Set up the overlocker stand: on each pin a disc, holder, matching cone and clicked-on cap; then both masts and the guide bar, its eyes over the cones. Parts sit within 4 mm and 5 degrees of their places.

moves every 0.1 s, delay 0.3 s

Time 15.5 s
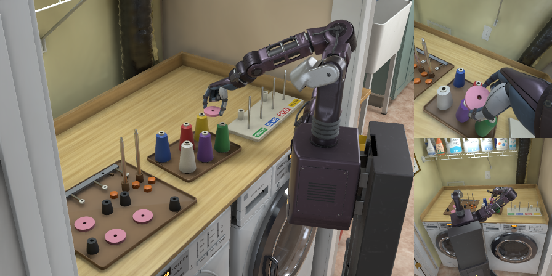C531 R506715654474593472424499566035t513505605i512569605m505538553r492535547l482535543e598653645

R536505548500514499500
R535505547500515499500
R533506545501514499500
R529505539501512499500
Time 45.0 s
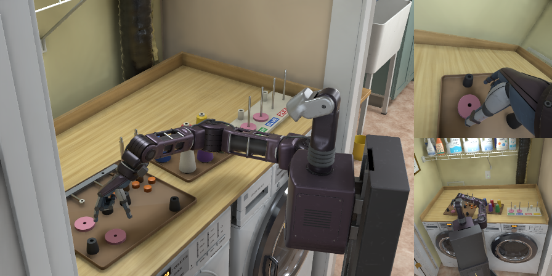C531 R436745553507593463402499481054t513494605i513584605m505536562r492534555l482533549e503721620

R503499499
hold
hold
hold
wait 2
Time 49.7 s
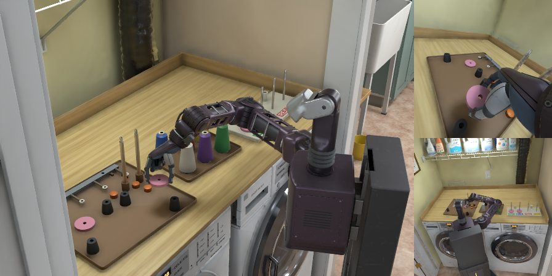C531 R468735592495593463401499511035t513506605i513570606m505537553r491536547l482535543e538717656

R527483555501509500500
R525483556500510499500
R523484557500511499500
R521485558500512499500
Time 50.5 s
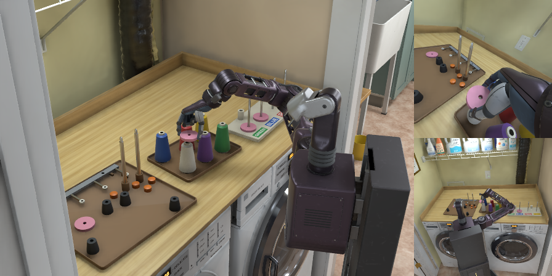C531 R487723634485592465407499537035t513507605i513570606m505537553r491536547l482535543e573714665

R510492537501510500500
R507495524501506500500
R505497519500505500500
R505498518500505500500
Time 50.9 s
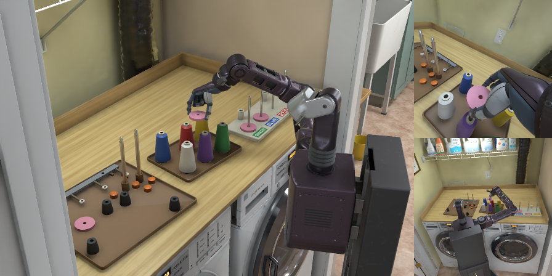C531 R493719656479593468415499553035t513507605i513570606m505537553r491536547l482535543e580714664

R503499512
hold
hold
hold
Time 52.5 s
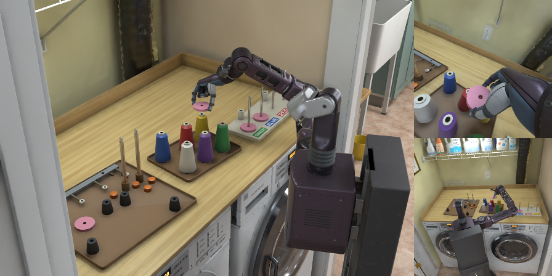C531 R495718664477593470419499559035t513507605i513570606m505537553r491536547l482535543e581714664

Re509487499
Re509485499
Re509484499
Re509484499
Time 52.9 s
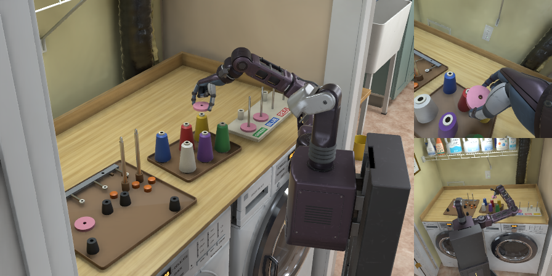C531 R495718664477593470419499559035t513507605i513570606m505537553r491536547l482535543e584710664

Re508484499
Re508484499
Re508483499
Re507482499
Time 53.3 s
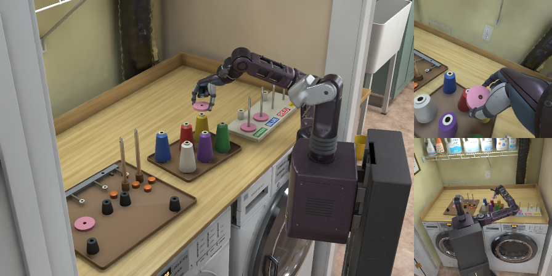C531 R495718664477593470419499559035t513507605i513570606m505537553r491536547l482535543e586704664

Re507481499
Re506481499
Re506481499
Re505481499
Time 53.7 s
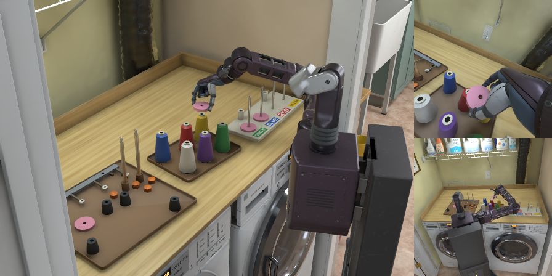C531 R495718664477593470419499559035t513507605i513570606m505537553r491536547l482535543e589697663

Re504480499
Re504480499
Re503480499
Re503481499
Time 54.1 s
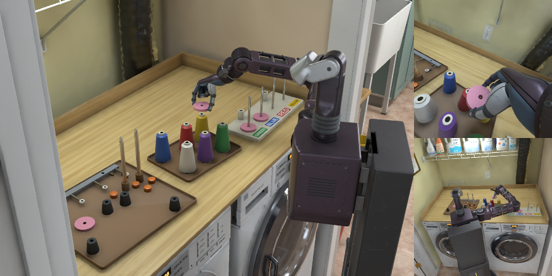C531 R495718664477593470419499559035t513507605i513570606m505537553r491536547l482535543e591690663

Re502483500
Re501483500
R499499498e501483500
Re501486500
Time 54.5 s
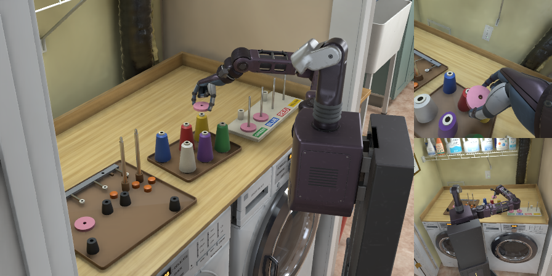C531 R495718664477593470419499559035t513507605i513570606m505537553r491536547l482535543e592683663

Re500491500
hold
R500499499
hold
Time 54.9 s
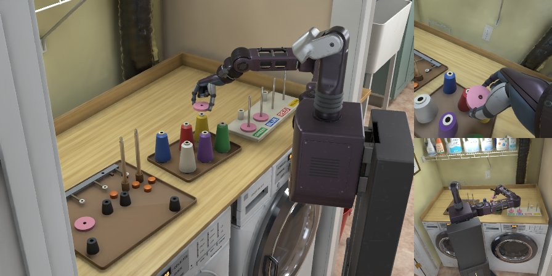C531 R495718664477593470419499559035t513507605i513570606m505537553r491536547l482535543e592678663

hold
hold
R507498505500502500500
R515497513500505500500
R527495524500511500500
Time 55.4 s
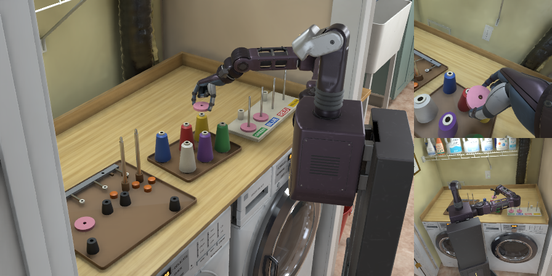C531 R495718664477593470419499559035t513507605i513570606m505537553r491536547l482535543e592677662

R535494531500515500500
R540494535500518500500e533498488
R541494536500519500500e531500487
R541495538500518500500
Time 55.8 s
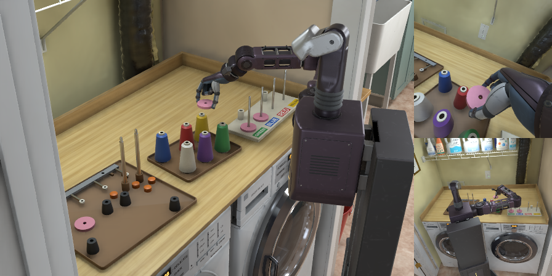C531 R501717670474593472425499566035t513507605i513570606m505537553r491536547l482535543e600676660

R541496540501517499500
R541496540501517499500
R541497539500518499500
R540498539500519500500
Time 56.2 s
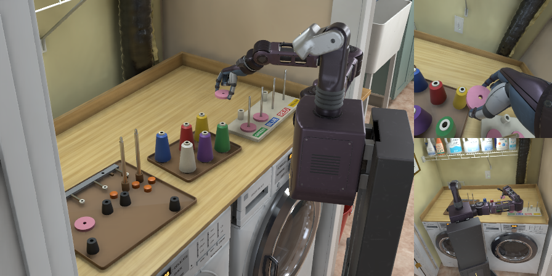C531 R517715685468592479442499581035t513507605i513570606m505537553r491536547l482535543e610676655

R540499539500519500500e511502493
R540501540501518500500
R541503540500516500500
R541505540500517500500
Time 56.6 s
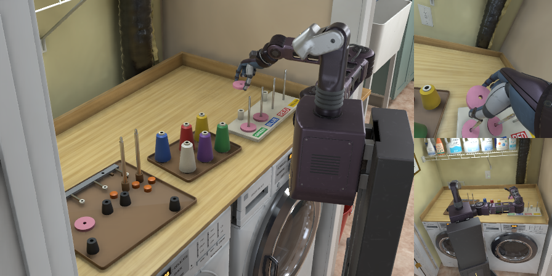C531 R532714701464592487463499593035t513507605i513570606m505537553r491536547l482535543e617675652

R540507538500518499500
R537508536501519499500
R535507533501517499500
R527506526501513500500
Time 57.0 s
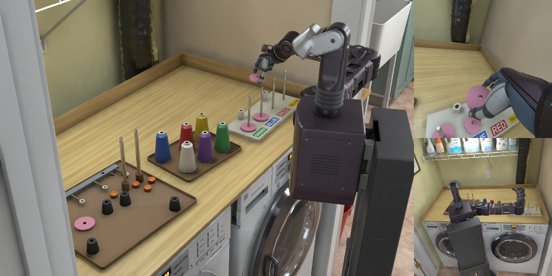C531 R547715716462592494484500599035t513507605i513570606m505537553r491536547l482535543e619675650

R520504519500509500500
R510502510
hold
R499499499501500499500
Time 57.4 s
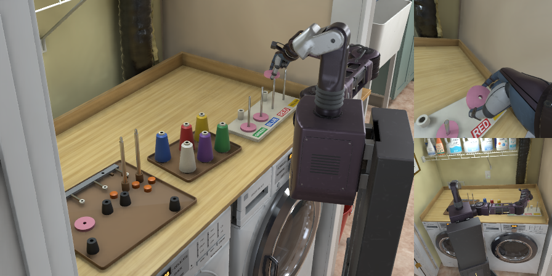C531 R560718729462593502504499600035t513507605i513570606m505537553r491536547l482535543e618675651

hold
hold
hold
hold
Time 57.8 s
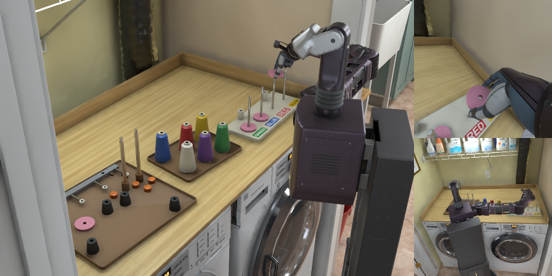C531 R562718731462593503506499600035t513507605i513570606m505537553r491536547l482535543e618675651

hold
R498499499
hold
Rt500513499i502486499
R498500499
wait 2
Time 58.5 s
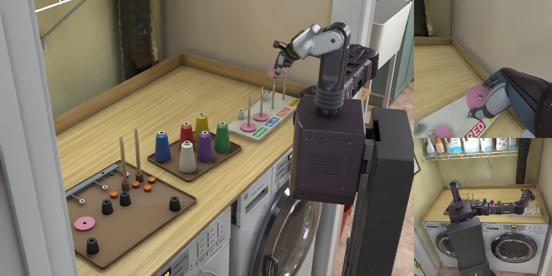C531 R562718731463593504506499600035t513507605i513570606m505537553r491536547l482535543e618675651

hold
R499499498
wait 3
R498501499
R497503500
R497506499t502513499i500486498
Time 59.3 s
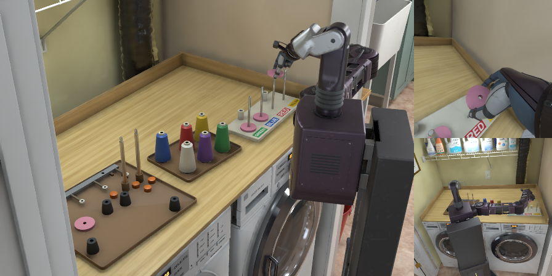C531 R562718731463593504506499600035t512507605i514570606m505537553r491536547l482535543e618675651

R498509499e498507502
R499511498
R499511499
R499513499
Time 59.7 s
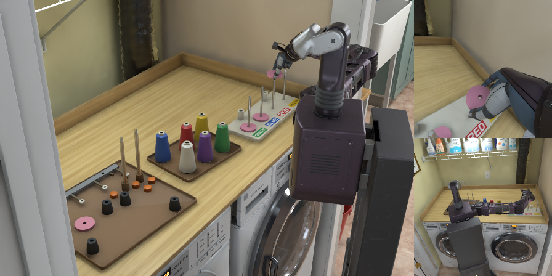C531 R561721731463593504506499600035t513506605i513569606m505537553r491536547l482535543e617676651

R499517499t500515499i500488499
R499528499
R498536500t499517498i501485498
R498538499t499517498i501485498
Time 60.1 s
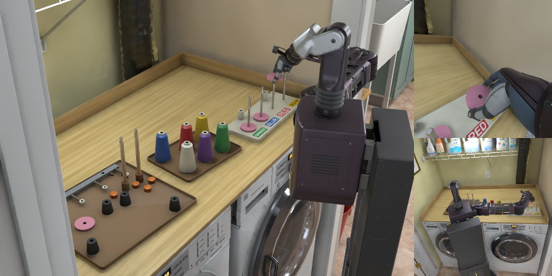C531 R561725730463593504506498600034t514507605i513569605m505537553r491536547l482535543e617678651

R498538498i501485498
R497537498500500500500t501513498i501487498
R497535498
R498531498t501508499i500492499
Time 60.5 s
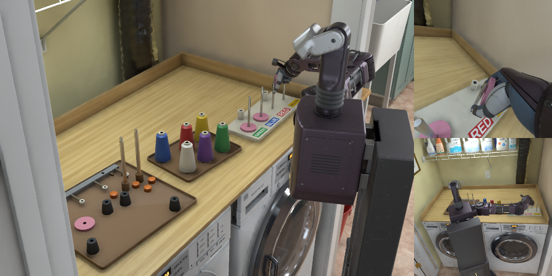C531 R562738731463593504506499600024t513514604i513563605m505537553r491536547l482535543e615680653

R498524499
R498518499t501509499i500491499
R498512499t501508499
R498506498
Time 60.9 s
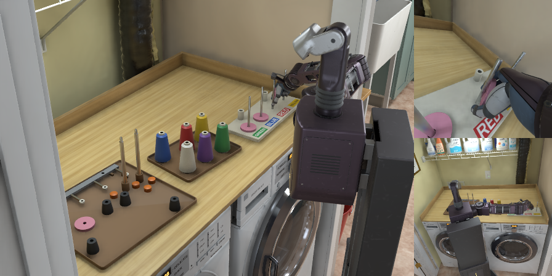C531 R561750731462593503506499600024t513514604i513563605m505537553r491536547l482535543e611683655

R498502498
hold
Rt501511500i501489499
Rt501509500i501490499
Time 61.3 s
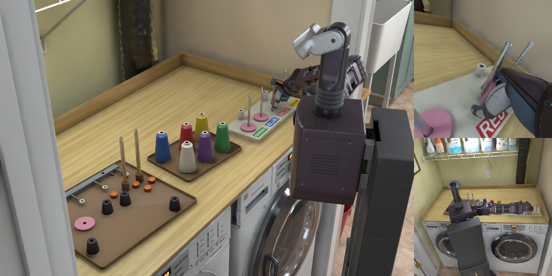C531 R561754731462593504506499600024t513514604i513563605m505537553r491536547l482535543e610683655

R500498499i501491499
R502494499t501511499i501489499e503500498
R503487498t501510499i500490499e507499496
R503478498t501509499i500492499
R503469498
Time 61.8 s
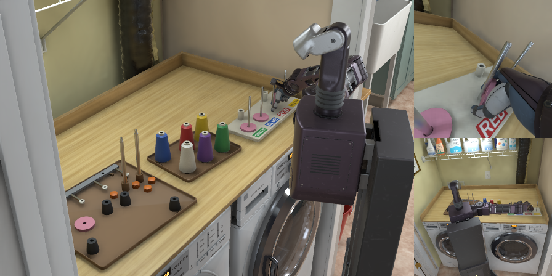C531 R562753731463593504506499600025t513513604i513564605m505537553r491536547l482535543e611683655

R502461498
R500457498
R499454498
R499453499
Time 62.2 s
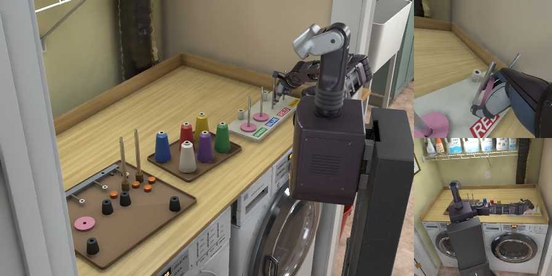C531 R563743731463593504506499600024t514514604i513564605m505537553r491536547l482535543e615681653

R499452499
R495459496501499500500t500510499i501489499e503494498
R489470491502496499500t500508499i501491499
R477482484504492498500
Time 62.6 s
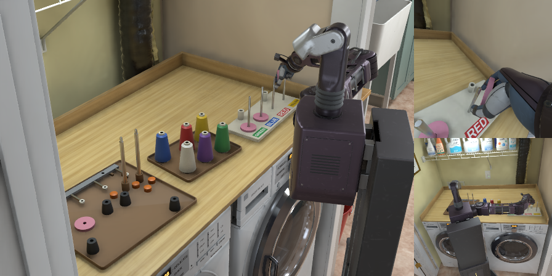C531 R563725731463593503506499600024t514514604i513564605m505537553r491536547l482535543e618676651

R464490474505488496500
R454494467507485495500
R450496464508482494500
R450496464509481494500t500510499i500489499
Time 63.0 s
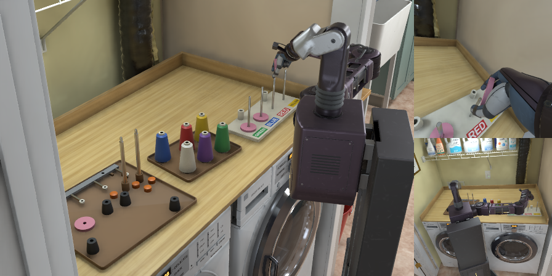C531 R556717726465594504497495600024t513514604i514563605m505537553r491536547l482535543e619674650

R452497464508481494500t500512499i500488498e490502507
R453497463508481495500t500508499i500491499e488503508
R453498461508480495500i500492499e486502509
R452498459509481495500e482503511
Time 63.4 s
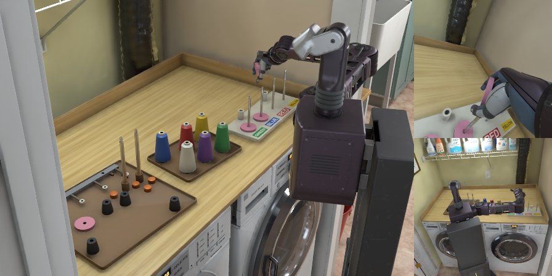C531 R539716713471595507474485595024t513514604i513563605m505537553r491536547l482535543e616673652

R451500456508483495500
R451501454507485495500
R452502453506486496500t500509500i501491499
R453503451506485496500
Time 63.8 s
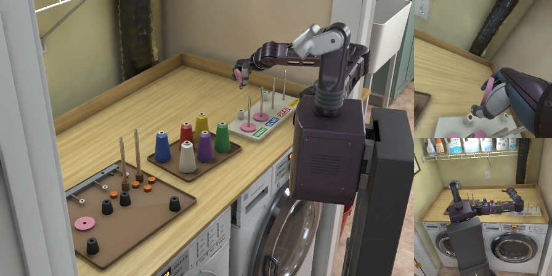C531 R521715698475596511451477584024t513514603i513563605m505537553r491536547l482535543e610675656

R455504451506484496500
R457506450507482495500
R459506450507481495500
R461507449508480495500
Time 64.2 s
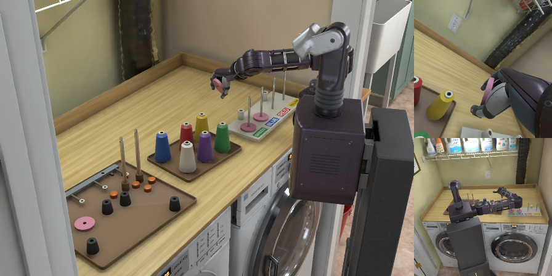C531 R504716680478596515434474571025t513513604i513563605m505537553r491536547l482535543e597676661

R462508448508480495500
R463509447508480495500
R464510446508480495500
R466511445507481495500
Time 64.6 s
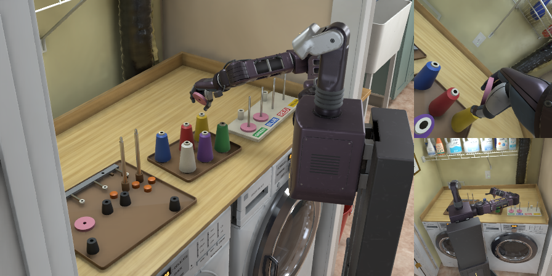C531 R489719662480596520417473549025t513513604i513563605m505537553r491536547l482535543e582678664

R467512444507482496500
R469512443506484496500e447509491
R471513442506486497500e446509487
R473513441506487496500e445508483
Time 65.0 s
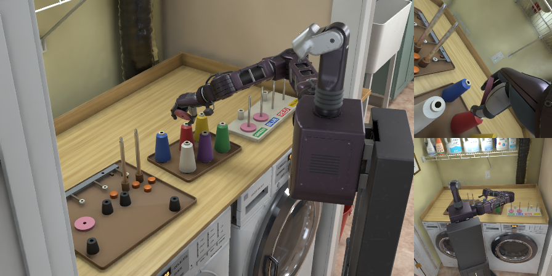C531 R478722644481595524407475527025t513513604i513563605m505537553r491536547l482535543e568682664

R475515441507486496500e447510479
R477516440508484495500
R479516440508483495500
R481517439508482495500e453504469
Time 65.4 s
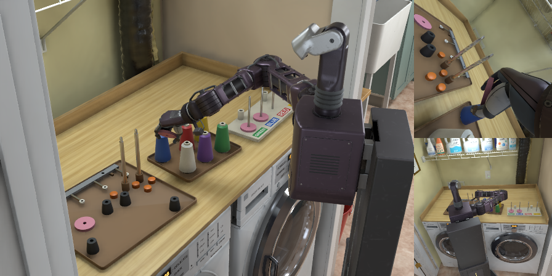C531 R466728620481594529402479505025t513513604i513563605m505537553r491536547l482535543e542686658

R483518438509481495500e454497466
R484518438509481495500e454491461
R485518438509481495500t500512499i501489499e457490458
R486518441508483495500t500514498i501488498
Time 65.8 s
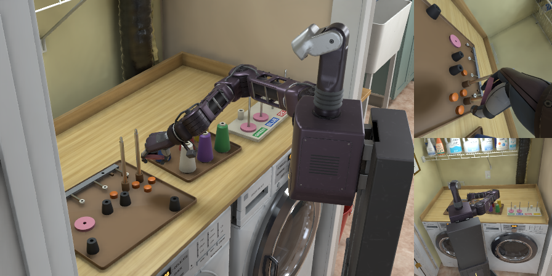C531 R458735599480592535403486481025t513513604i513563605m505537553r491536547l482535543e524688646

R488518446507485496500i501487498
R491522458505489497500t501514498
R495527474503493498500
R498531488501496499500
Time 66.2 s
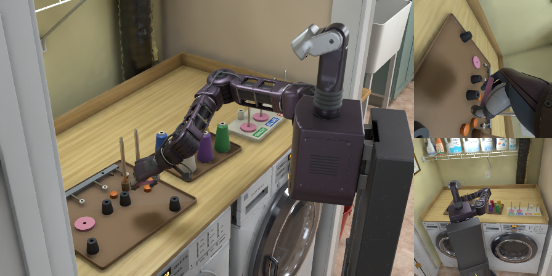C531 R453742577478589540409496459024t513514604i513563605m505537553r491536547l482535543e509687630

R501531496t501510499i501490499e499515493
R501526499500499500500t501508500i501492500e500513495
R501519499
R501512499
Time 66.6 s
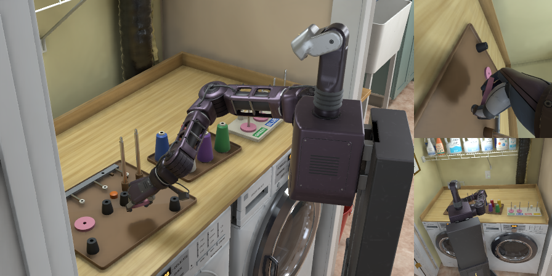C531 R451753570477588541412499453023t513514604i513563605m505537553r491536547l482535543e506693623

Ri500490499
Rt501507499i500493499
Rt501509499i500491499
Rt502510499i501490499
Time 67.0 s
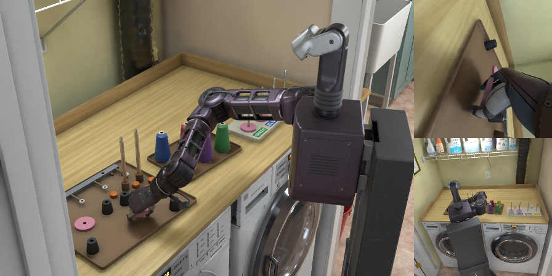C531 R451758570477588541412499452026t513513604i514564605m505537553r491536547l482535543e507696622

Rt502512499i501489498
Rt502514499i501487498
Rt502514498
Rt502514498
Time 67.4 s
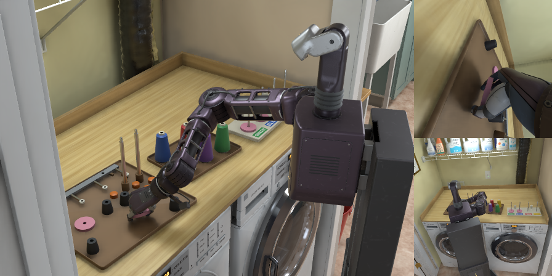C531 R451758570477588541412499452025t512513604i514563605m505537553r491536547l482535543e507696622

hold
hold
hold
hold
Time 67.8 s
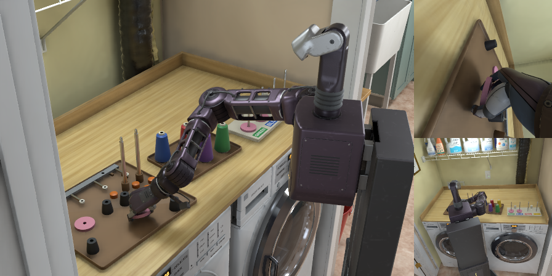C531 R451758570477588541412499452023t513514604i514562605m505537553r491536547l482535543e507696622

hold
hold
hold
hold
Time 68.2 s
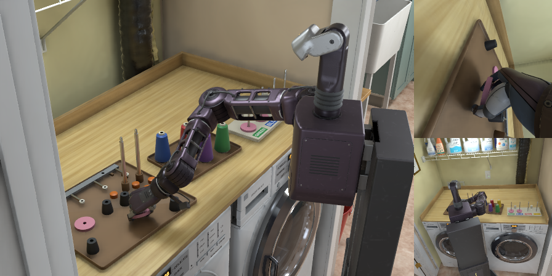C531 R451758570477588541412499452022t513515604i514561605m505537553r491536547l482535543e507696622

Rt502508499i500494499
Rt500501500i500499500
Rt500498500i500502500
Rt500496500i500504500
Rt500492501i500509501m500500502r500499501l500500501
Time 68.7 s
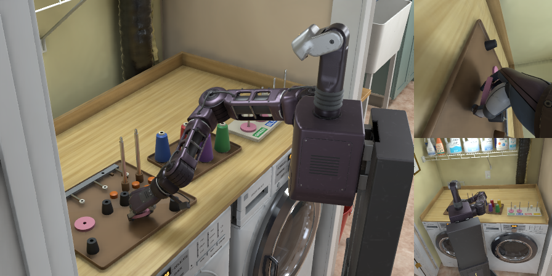C531 R451758570477588541412499452022t513515604i514561604m505537553r491536547l482535543e507696622

Rt501480501i500521501m500498504r500498503l501498502
Rt501478499i500524499m500499507r500499505l500499504
Rt501481497i500522496m500499506l500499503
Rt500496499i499505499m500501505r500500502
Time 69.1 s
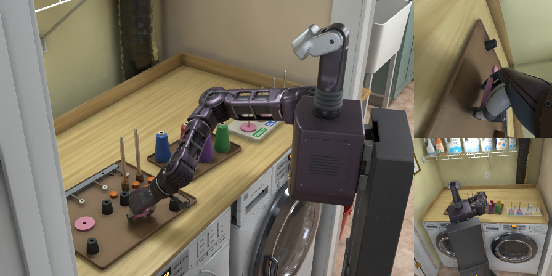C531 R451758570477588541412499452036t512505605i513571606m505537555r492535548l482534544e507696623

Rt500504501i499497501r500500502l500500501
Ri500494502l500500501
Ri500496501r500500502
Rt500502500r500500502l501500501
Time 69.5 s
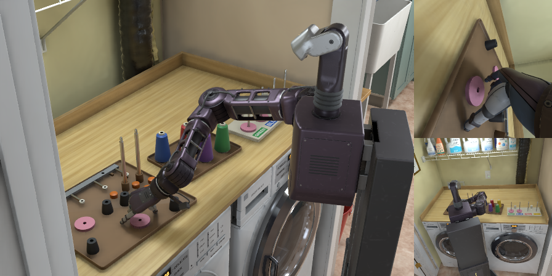C531 R451758570477588541412499452059t513491604i513588604m505537562r492534552l482533547e507696623

Rl501500501
Rt500501500l500500501
Rr500500501l500500501
Rl500500501
hold
R503500499
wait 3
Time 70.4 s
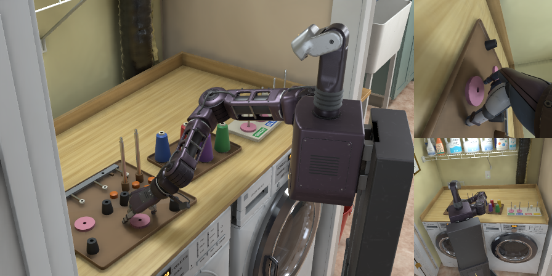C531 R451758570477588541412499452053t513495604i513584605m505537562r492534555l482533549e507696623

R501491498t500503500i500496500
R501484498t500505501i500495501
R500482499497501499500t500511501i500490501m500500498r500500498l501500499
R500486500494502498500t501516501i501485501m500500497l501500498
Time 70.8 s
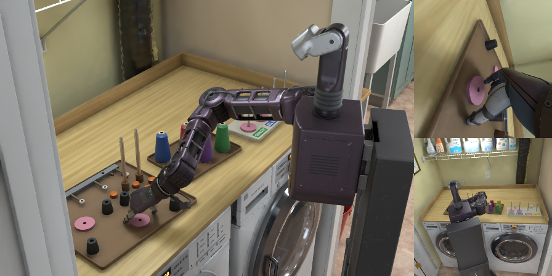C531 R452758570477588541412499452052t512495604i513584605m505537562r492534555l482533549e507696623

R500489500489504496500t500501500i500499500m500500501r500499500l500500501
R500489501485505495500t500493499i500507499r500500501
R499488501482506494500i499510499
R499488501481506493500r500500501
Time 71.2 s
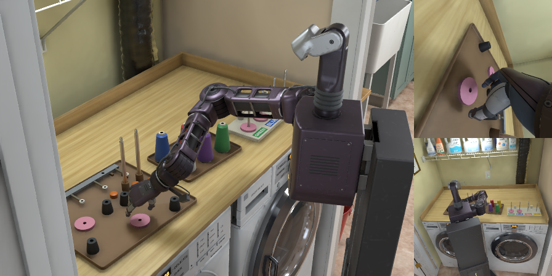C531 R452752570480591535411498455033t513508606i513570607m505537560r492534554l482533548e508693625

R499489501481506493500e509496514
R500490501481506493500
R500491501481506493500
R500491501481507493500
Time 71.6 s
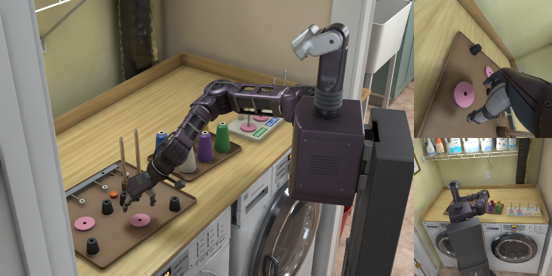C531 R451748571491599514407496462047t513499605i512580606m505537562r492534556l482533550e511692631

R500491502481507493500
R500491501481506494500
R501494500482506494500
R502499498483506494500
